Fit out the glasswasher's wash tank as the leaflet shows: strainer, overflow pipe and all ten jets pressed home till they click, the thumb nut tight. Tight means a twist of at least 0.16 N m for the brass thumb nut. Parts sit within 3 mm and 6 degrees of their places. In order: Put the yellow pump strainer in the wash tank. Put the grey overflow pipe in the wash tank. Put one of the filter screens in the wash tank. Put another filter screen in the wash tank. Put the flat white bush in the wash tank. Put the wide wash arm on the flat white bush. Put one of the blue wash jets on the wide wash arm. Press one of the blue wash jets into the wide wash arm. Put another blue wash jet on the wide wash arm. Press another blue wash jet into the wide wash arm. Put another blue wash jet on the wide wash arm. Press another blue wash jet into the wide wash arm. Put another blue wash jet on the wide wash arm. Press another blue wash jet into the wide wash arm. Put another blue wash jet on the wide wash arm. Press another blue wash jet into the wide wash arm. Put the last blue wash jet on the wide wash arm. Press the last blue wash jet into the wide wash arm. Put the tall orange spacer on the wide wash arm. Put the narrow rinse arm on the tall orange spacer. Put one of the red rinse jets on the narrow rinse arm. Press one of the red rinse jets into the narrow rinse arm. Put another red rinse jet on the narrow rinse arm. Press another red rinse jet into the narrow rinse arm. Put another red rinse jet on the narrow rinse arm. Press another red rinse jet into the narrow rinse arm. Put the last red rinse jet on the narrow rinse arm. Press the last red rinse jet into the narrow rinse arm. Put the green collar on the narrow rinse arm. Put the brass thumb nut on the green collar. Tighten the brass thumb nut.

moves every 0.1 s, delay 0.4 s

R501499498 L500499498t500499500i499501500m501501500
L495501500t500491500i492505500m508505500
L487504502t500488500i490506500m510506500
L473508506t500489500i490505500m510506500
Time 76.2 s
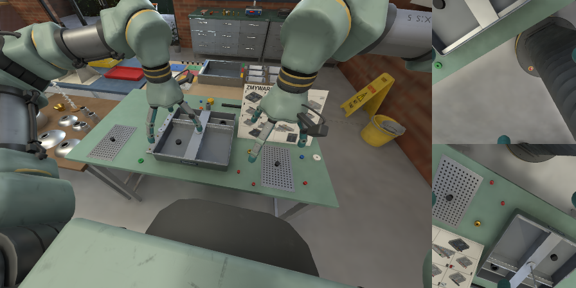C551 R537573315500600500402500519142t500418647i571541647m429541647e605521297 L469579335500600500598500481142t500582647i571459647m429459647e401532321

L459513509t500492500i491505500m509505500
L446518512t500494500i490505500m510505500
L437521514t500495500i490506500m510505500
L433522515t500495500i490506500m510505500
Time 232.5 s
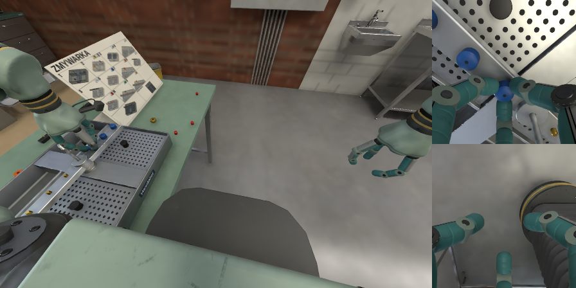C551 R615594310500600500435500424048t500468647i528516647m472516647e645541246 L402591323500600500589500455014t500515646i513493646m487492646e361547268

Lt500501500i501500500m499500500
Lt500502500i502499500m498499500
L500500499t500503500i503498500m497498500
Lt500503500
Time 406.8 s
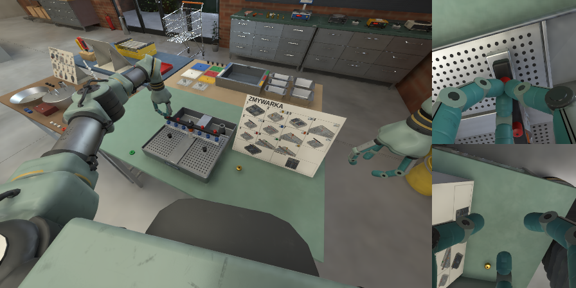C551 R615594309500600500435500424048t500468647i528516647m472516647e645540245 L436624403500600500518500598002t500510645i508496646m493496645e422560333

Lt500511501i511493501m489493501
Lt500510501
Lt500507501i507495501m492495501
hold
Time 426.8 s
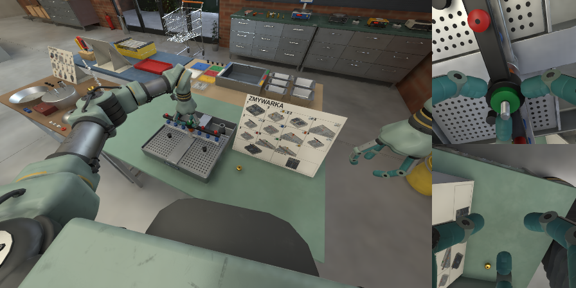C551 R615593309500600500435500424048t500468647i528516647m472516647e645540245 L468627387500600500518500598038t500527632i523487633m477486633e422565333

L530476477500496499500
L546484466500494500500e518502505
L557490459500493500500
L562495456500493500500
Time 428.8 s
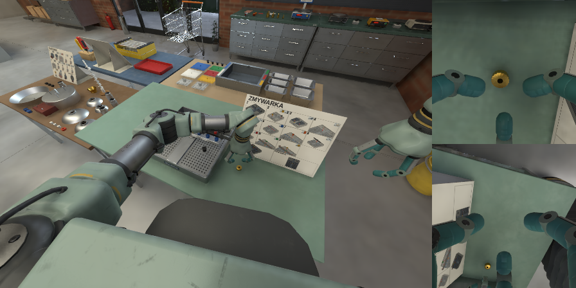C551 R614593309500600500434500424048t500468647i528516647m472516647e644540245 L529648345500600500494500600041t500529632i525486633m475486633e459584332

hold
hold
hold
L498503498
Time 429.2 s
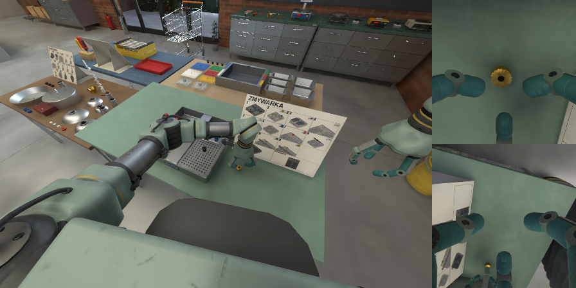C551 R614593309500600500435500424048t500468647i528516647m472516647e644540245 L531652344501600500492500600041t500529632i525486633m475486633e461587331

L498509497501500501500
L498517497e504507496
L498523497e505507496
L498524498e505506496
L498522498e505505497
L499516499
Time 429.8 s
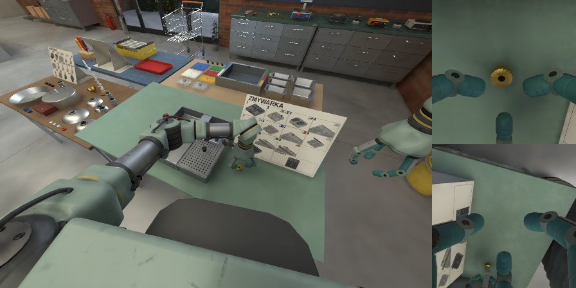C551 R614593309500600500435500424048t500468647i528516647m472516647e644540245 L531654343500600500492500600041t500529632i525486633m475486633e462588330

L499512499t500495500i496502500m504502500
L499508499t500494500m505503500
L499505499i496503500
Lt500497500i496503500m505503499
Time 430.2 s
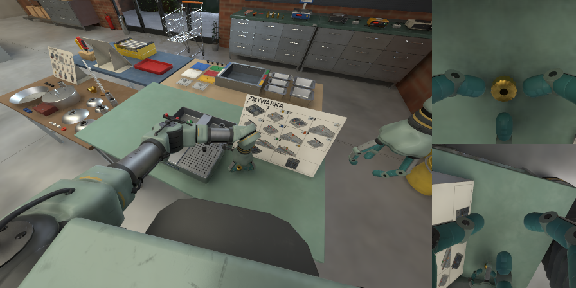C551 R614593309500600500435500424048t500468647i528516647m472516647e644540245 L531662343499600501492499600041t500529632i525486633m475486633e463590329

Lt500498500i496503500m505503499
Lt500498500i495502500m505502500
Lt500497500i495502500m504502500
Lt500496500i499500500m500499500
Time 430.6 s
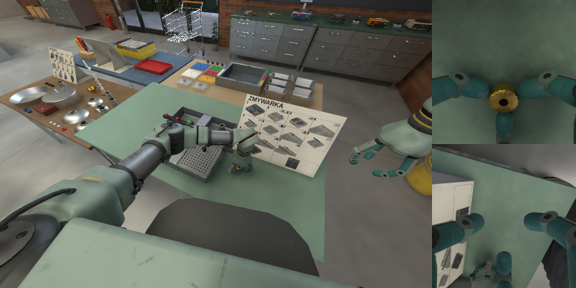C551 R614593309500600500435500424048t500468647i528516647m472516647e644540245 L531664343500600501492499600030t500523632i521488633m480489633e463591329

Lt500499500i500500499
Lt500499498i495503497m505503497
Lt500496497i490506494m510506494
L498497499t500493495i487507492m513507492
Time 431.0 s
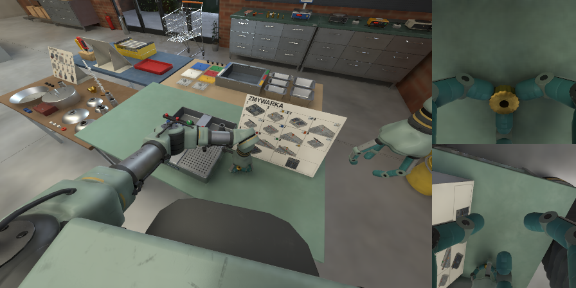C551 R614593309500600500435500424048t500468647i528516647m472516647e644540245 L531664343500600501492499600024t500520633i518490633m483490633e463591329

L497489500t500493496i489506493m511506493
L495478502500498500500t500496498i493503496m507503496
L489464506500493500500
L482452511500488500500
L476442515500483500500
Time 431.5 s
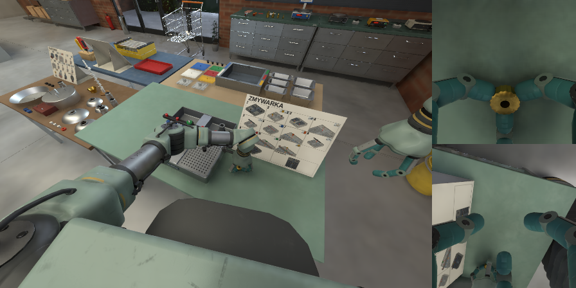C551 R614593309500600500435500424048t500468647i528516647m472516647e644540245 L531664343500600501492499600021t500520632i516491632m485492632e463591329

L471436518500481500500
L469432519500479500500
L467432521500478500500
L464435523500475500500i493504496
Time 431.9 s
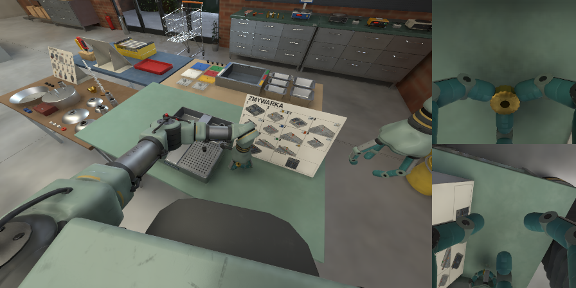C551 R614593309500600500435500424048t500468647i528516647m472516647e644540245 L527652346500600501483499599022t500520632i516491632m485492632e458584333

L459441526499472500500
L453452530500467500500
L447463534500463500500
L442474538500460500500
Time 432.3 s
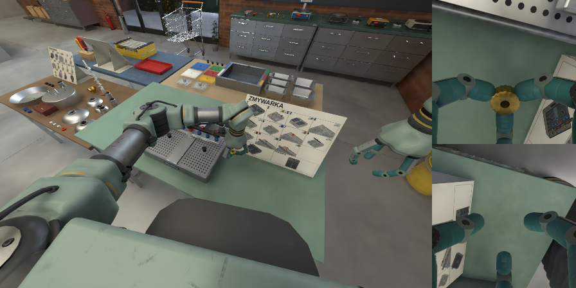C551 R614593309500600500435500424048t500468647i528516647m472516647e644540245 L518632352500600501461499592022t500520632i516491632m485492632e449572336

L439481540500458500500
L438485541500457500500
L438487540500457500500
L440488540500458500500
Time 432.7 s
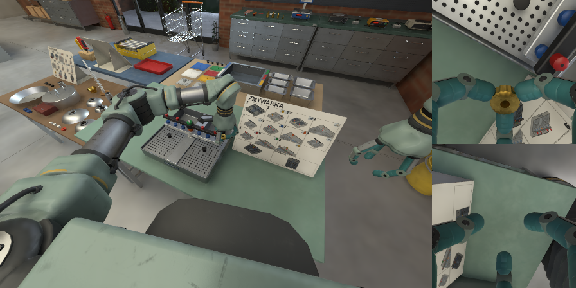C551 R614593309500600500435500424048t500468647i528516647m472516647e644540245 L505620360500600501435499576022t500520632i516491632m485492632e437565337

L443489537500460500500
L449490533500464500500e485497496
L457491528500470500500e492499498
L466493521500477501500
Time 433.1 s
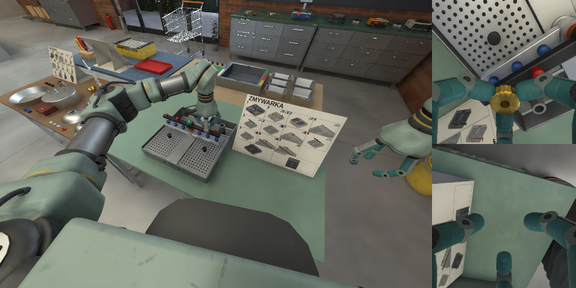C551 R615593309500600500435500424048t500468647i528516647m472516647e645540245 L485616374500600500406500535022t500520632i516491632m485492632e427563335

L476494514500484501500
L485496508501490501500
hold
hold
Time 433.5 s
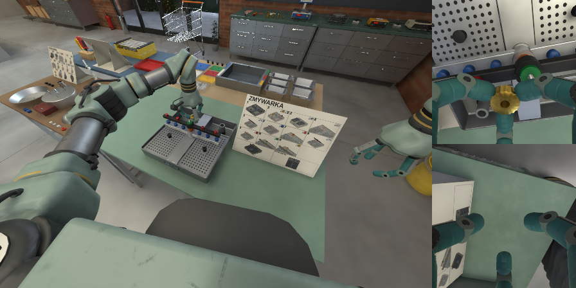C551 R615593309500600500434500424048t500468647i528516647m472516647e645540245 L473613383500600500400500504022t500520632i516491632m485492632e422562334

hold
hold
L501505500
L502511501
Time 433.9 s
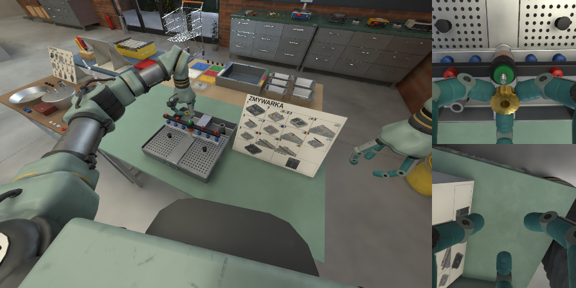C551 R615593309500600500435500424048t500468647i528516647m472516647e645540245 L468612386499600500400499493022t500520632i516491632m485492632e422561333

L503517501499500499500
L502519501
L501518500
L500514499
L500510498
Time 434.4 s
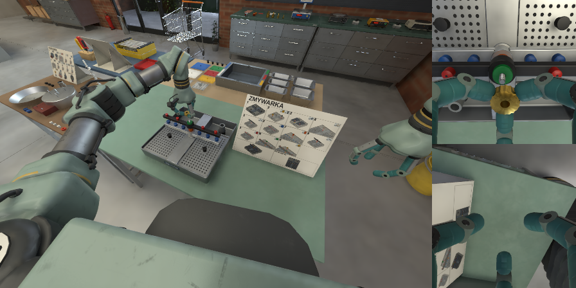C551 R615593309500600500434500424048t500468647i528516647m472516647e645540245 L468615387499600500400499492022t500520632i516491632m485492632e423563334

L499507498
hold
Lt500495497m507503497
hold
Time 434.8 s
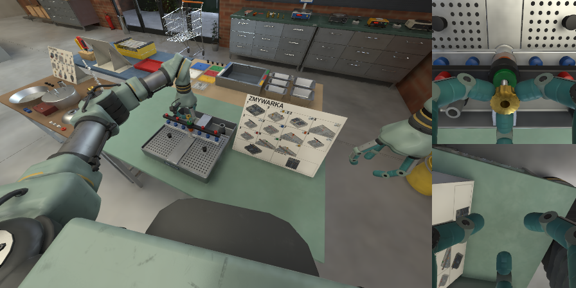C551 R615593309500600500435500424048t500468647i528516647m472516647e645540245 L469620387500600499400500492022t500520632i516491632m485492632e423566333

hold
L499500499t500494497i491505495m509504495
L499501499t500494496i491505494m510504494
L499503499i490505494
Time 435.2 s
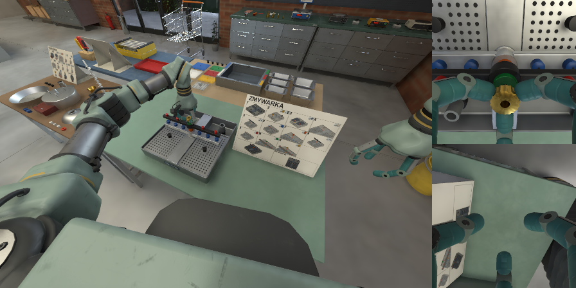C551 R615593309500600500435500424048t500468647i528516647m472516647e645540245 L469621387500600499400500492022t500520632i516491632m485492632e423567333

L499503499501504500500
L500502498501524500500t500494497m510505494
L500501498501547500500
L500500498500566500500t500493496i489506493m511505493
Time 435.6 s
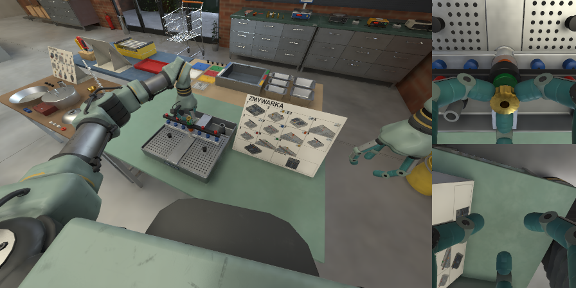C551 R615593309500600500435500424048t500468647i528516647m472516647e645540245 L469622387500600499400500492021t500520631i516491632m485492633e423567333

L500500498500575500500t500494497i491505495m510504495
L499500498500579500500t500493496i489506493m511505493
L499500497500580500500t500492495i488507492m512505492
L499500497500581500500t500491495i486508491m513506491
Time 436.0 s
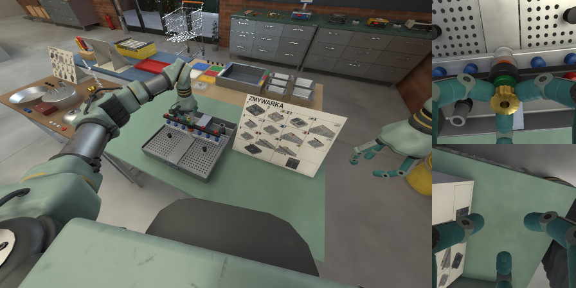C551 R615593309500600500434500424048t500468647i528516647m472516647e645540245 L469623387500600500404499527021t500520631i516491632m485492632e423566333

L498500498500581500500
L498500498500581500500m513506492
L498500498501581500500
L498500498501581500500
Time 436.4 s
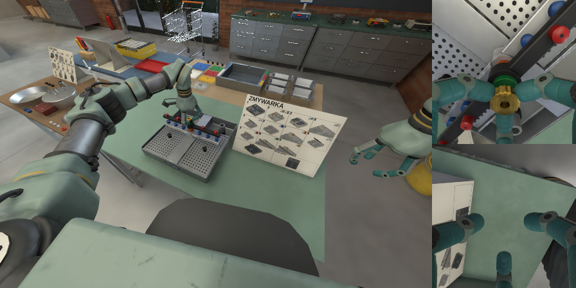C551 R615593309500600500435500424048t500468647i528516647m472516647e645540245 L469623387500600500445499584021t500520631i516491632m485492631e422561334

L498499499501581500500e500494500
L498500499500581500500
L498500499500581500500
L498500499500581500500
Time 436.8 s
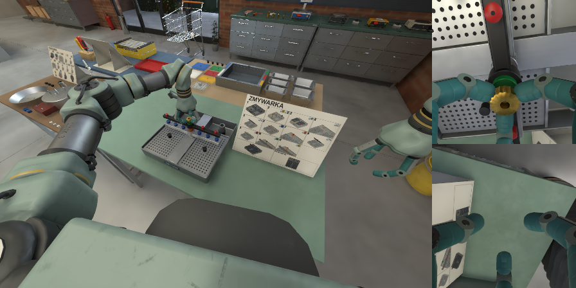C551 R615593309500600500435500424048t500468647i528516647m472516647e645540245 L469623386500600501526499597021t500520631i516491632m485492631e421557334

L498500500500581500500
L498500500500581500500
L498500500500581500500
L499500500500581500500
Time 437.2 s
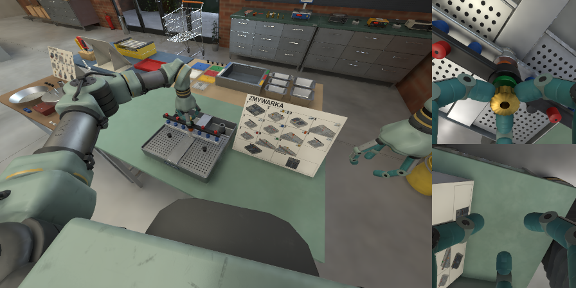C551 R615593309500600500434500424048t500468647i528516647m472516647e645540245 L468622387501600501594499535021t500520631i516491632m485492631e421555334

L499500500500581500500
L499500500500581500500
L499500500500577500500t500493496i490506494m510505494
L499500500500559500500t500498499i496502498m504502498
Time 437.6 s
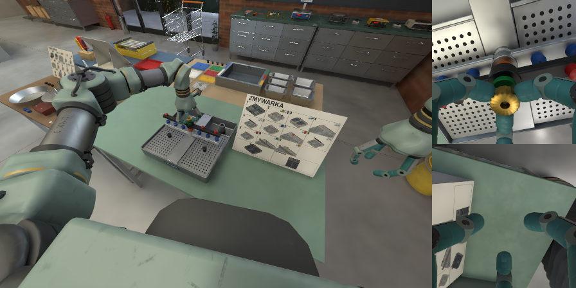C551 R615593309500600500435500424048t500468647i528516647m472516647e645540245 L468622387501600500593499463021t500520631i516491632m485492631e421552334

L499500500500538500500t500501500i501500500m499500500
L499500499t500502500i502499500m499499500
Lt500503500i503499500m498498500
Lt500504500i503498500m497497500
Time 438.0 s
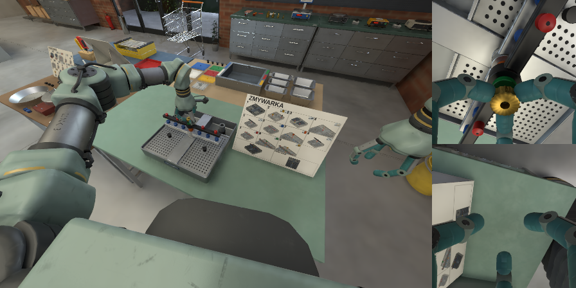C551 R615593309500600500435500424048t500468647i528516647m472516647e645540245 L468623387501600499536499407021t500520631i516491632m485492631e423549334

L499499499t500505501i505497500m494495500
Lt500503501
Lt500501501m497498501
Li501499501
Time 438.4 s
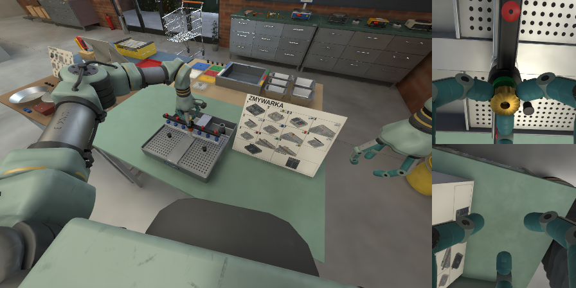C551 R615593309500600500435500424048t500468647i528516647m472516647e645540245 L468623387500600499513499401026t500523631i518490632m483491632e423549334

hold
L499499499500488500500
L500499498501465500500
L500499498501443500500
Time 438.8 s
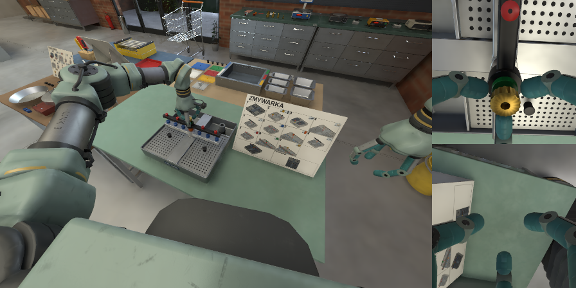C551 R615593309500600500435500424048t500468647i528516647m472516647e645540245 L468623387500600499513499401036t500526632i523487632m478487632e423549334

L499499497501427500500
L499499497500421500500e500511501
L499499498500419500500
L499499498499418500500
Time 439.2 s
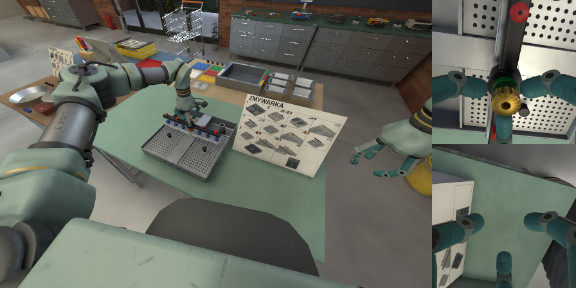C551 R615593309500600500434500424048t500468647i528516647m472516647e645540245 L468623387500600500537500407036t500526633i523487633m478487633e423549334

L498499498500418500500
L499499498500418500500
L499499498500418500500
L499499498500418500500
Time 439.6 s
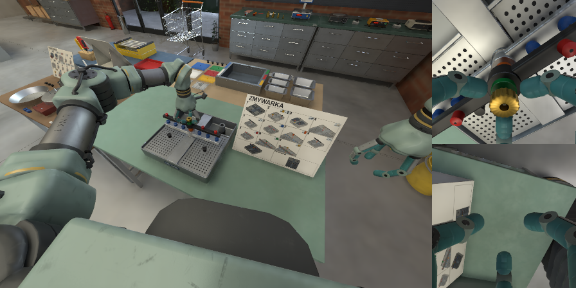C551 R615593309500600500435500424048t500468647i528516647m472516647e645540245 L469623387500600500593500464036t500526633i523487633m478487633e422552334

L499498499500418500500
L499499498500418500500e504515501
L500499498500418500500
L500499499500418500500
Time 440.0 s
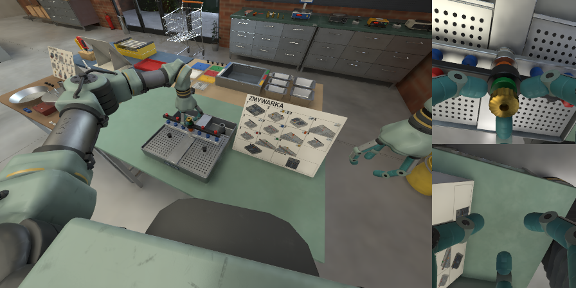C551 R615593309500600500435500424048t500468647i528516647m472516647e645540245 L469623387500600500588500547036t500526633i523487633m478487633e421555334

L500499499500418500500
L499499499500418500500
L499499499500418500500
L499499499500418500500
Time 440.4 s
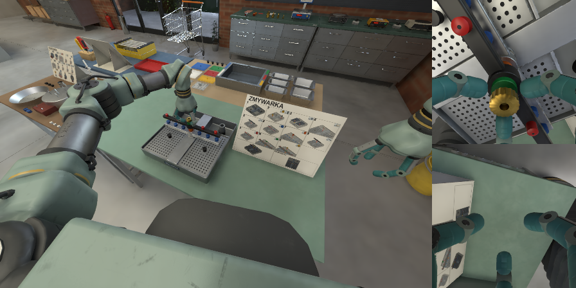C551 R615594309500600500435500424048t500468647i528516647m472516647e645540245 L469624387500600500512500599036t500526633i523487633m478487633e421559334

L500499499500418500500
L500499499500418500500
L499499499500418500500
L499499499500418500500
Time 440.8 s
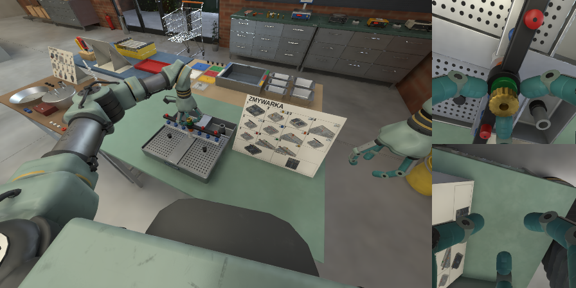C551 R615594309500600500435500424048t500468647i528516647m472516647e645540245 L469624387500600500433500574036t500526633i523487633m478487633e422563333

L499499499500418500500e507518499
L499499499500418500500
L499499499500418500500
L499499499500432500500t500491500i493505500m507504500
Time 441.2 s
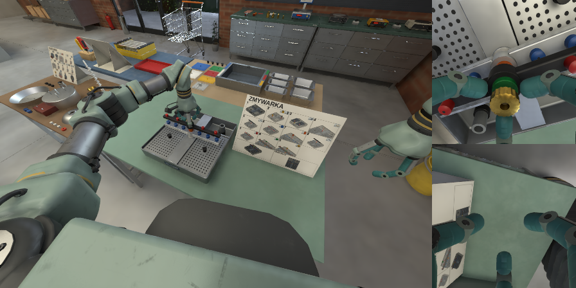C551 R615594309500600500435500424048t500468647i528516647m472516647e645540245 L469624387500600500400500509036t500526633i523487633m478487633e422567333

Lt500498500i498501499m502501499
L499499499500492500500t500495498i494504497m506504497e503497501
L499499499500528500500t500502500i495503500m505502500
L499498499500555499500i496502501m503502501
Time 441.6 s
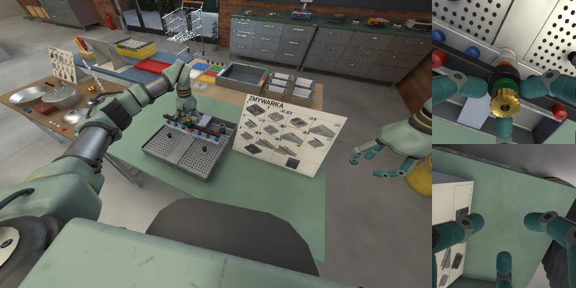C551 R615593309500600500434500424048t500468647i528516647m472516647e645540245 L469623387500600500432500427030t500522633i520489633m480489633e424571332

L499498499500570499500i501499501m499499501
L499499498500576499500t500496498i496502497m504502497
L498499498501578500500t500491495i491506492m510505492
L498499498501578500500t500489494i487508490m513507490
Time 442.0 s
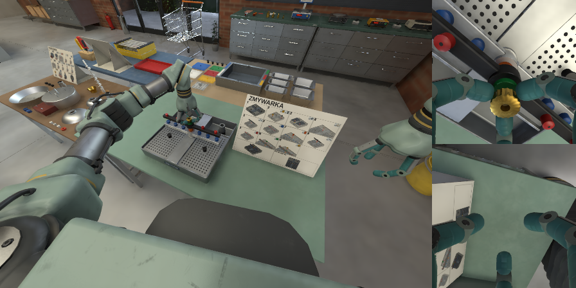C551 R615593309500600500435500424048t500468647i528516647m472516647e645540245 L469623387500600500422500438025t500523632i516490633m483491633e423570333

L498498498501578500500t500491495m512506492
L498498498500578500500
L498497498500579500500t500493496i490508493
L498498499500579500500
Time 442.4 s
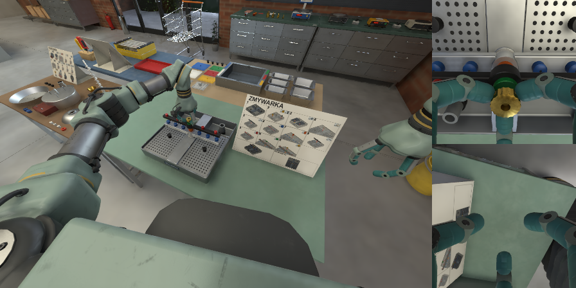C551 R615593309500600500435500424048t500468647i528516647m472516647e645540245 L469624387500600500401500512021t500520631i515490631m485492631e422566333

L498498499500579500500
L498498499500579499500
L498497499500578499500
L498498499500578499500
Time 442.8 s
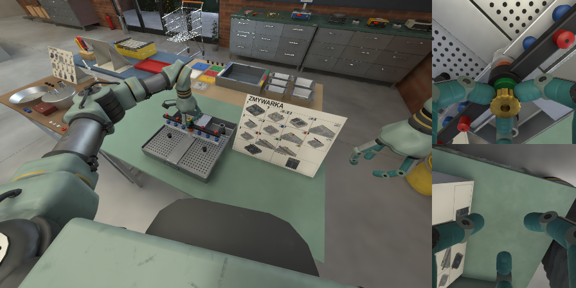C551 R615593309500600500435500424048t500468647i528516647m472516647e645540245 L469624386500600500441500581021t500520631i515490631m485492631e421561333

L499498500501578500500
L499498500501579500500
L499498500501579500500
L499498500500579500500
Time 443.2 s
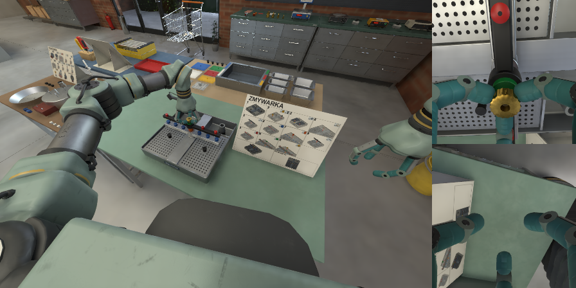C551 R615593309500600500435500424048t500468647i528516647m472516647e645540245 L468624386500600500528500596021t500520631i515490631m485492631e421558334

L499498500500579500500
L499498500500579500500
L500498499500579500500
L500498499500579500500e506495502
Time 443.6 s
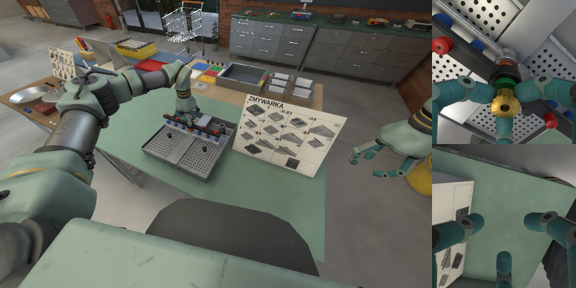C551 R615593309500600500435500424048t500468647i528516647m472516647e645540245 L468624387500600500584500554021t500520631i515490631m485492631e422554334

L500498499500579500500
L500498499500579499500
L500498499500578499500
L500498499500578500500
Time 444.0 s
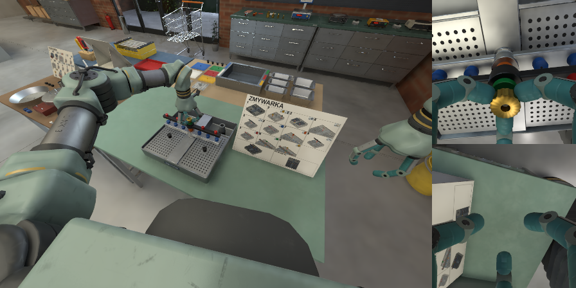C551 R615593309500600500435500424048t500468647i528516647m472516647e645540245 L468624387500600500597500475021t500520631i515490631m485492631e422551334

L500498499500578500500
L500498498500568500500t500496498i495504497m506503497
L500498498500548500500t500499500i499500500m501500500
L500498498500527500500t500501500i501499500m499499500
